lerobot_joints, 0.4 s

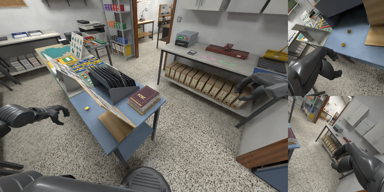R joints 128 89 -102 139 -115 71 -126, 385 -320 343, 34 -1 -94, 94 -2 34, 14, tips 15 32 124, 23 61 125, 6 62 126, -10 40 66, -22 39 59. L joints 110 114 -120 119 59 -50 30, 304 522 102, 0 0 -100, -96 -26 0, 41, tips 15 -19 124, 23 -75 126, 6 -75 125, -10 -40 66, -21 -39 60. Torso joints 375. Base. Head 8 45. Camera 70 14 600, 70 10 -71, 14 -99 0
{"right_j1.pos": 128.3, "right_j2.pos": 89.2, "right_j3.pos": -102.2, "right_j4.pos": 138.8, "right_j5.pos": -115.0, "right_j6.pos": 71.2, "right_j7.pos": -125.5, "right_grip.pos": 15, "right_thumb_x.pos": 15.2, "right_thumb_y.pos": 32.0, "right_thumb_z.pos": 123.9, "right_index_x.pos": 23.4, "right_index_y.pos": 61.2, "right_index_z.pos": 125.1, "right_middle_x.pos": 6.0, "right_middle_y.pos": 61.6, "right_middle_z.pos": 125.7, "right_ring_x.pos": -9.8, "right_ring_y.pos": 40.2, "right_ring_z.pos": 66.1, "right_little_x.pos": -21.6, "right_little_y.pos": 39.3, "right_little_z.pos": 59.1, "left_j1.pos": 109.7, "left_j2.pos": 114.4, "left_j3.pos": -120.1, "left_j4.pos": 119.4, "left_j5.pos": 59.0, "left_j6.pos": -50.3, "left_j7.pos": 30.4, "left_grip.pos": 43, "left_thumb_x.pos": 14.7, "left_thumb_y.pos": -18.6, "left_thumb_z.pos": 124.2, "left_index_x.pos": 23.4, "left_index_y.pos": -74.7, "left_index_z.pos": 125.8, "left_middle_x.pos": 6.3, "left_middle_y.pos": -74.9, "left_middle_z.pos": 125.4, "left_ring_x.pos": -9.6, "left_ring_y.pos": -40.3, "left_ring_z.pos": 65.6, "left_little_x.pos": -21.0, "left_little_y.pos": -38.8, "left_little_z.pos": 59.5, "t1.pos": 375.2, "forward.pos": 0.0, "left.pos": 0.0, "turn_left.pos": 0.0, "pan.pos": 8.1, "tilt.pos": 45.0}

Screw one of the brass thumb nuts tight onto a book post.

{"right_j1.pos": 128.2, "right_j2.pos": 89.1, "right_j3.pos": -102.3, "right_j4.pos": 138.6, "right_j5.pos": -115.1, "right_j6.pos": 71.1, "right_j7.pos": -125.5, "right_grip.pos": 15, "right_thumb_x.pos": 15.2, "right_thumb_y.pos": 31.8, "right_thumb_z.pos": 123.9, "right_index_x.pos": 23.3, "right_index_y.pos": 61.1, "right_index_z.pos": 125.1, "right_middle_x.pos": 5.9, "right_middle_y.pos": 62.0, "right_middle_z.pos": 125.1, "right_ring_x.pos": -9.8, "right_ring_y.pos": 40.2, "right_ring_z.pos": 66.2, "right_little_x.pos": -21.4, "right_little_y.pos": 39.3, "right_little_z.pos": 59.1, "left_j1.pos": 110.2, "left_j2.pos": 107.8, "left_j3.pos": -123.7, "left_j4.pos": 115.2, "left_j5.pos": 57.5, "left_j6.pos": -47.5, "left_j7.pos": 35.0, "left_grip.pos": 43, "left_thumb_x.pos": 14.7, "left_thumb_y.pos": -18.7, "left_thumb_z.pos": 124.2, "left_index_x.pos": 23.4, "left_index_y.pos": -74.7, "left_index_z.pos": 125.8, "left_middle_x.pos": 5.8, "left_middle_y.pos": -75.0, "left_middle_z.pos": 125.3, "left_ring_x.pos": -9.6, "left_ring_y.pos": -40.2, "left_ring_z.pos": 65.2, "left_little_x.pos": -21.6, "left_little_y.pos": -38.7, "left_little_z.pos": 59.6, "t1.pos": 375.2, "forward.pos": 0.0, "left.pos": 0.1, "turn_left.pos": 0.0, "pan.pos": 8.0, "tilt.pos": 45.0}
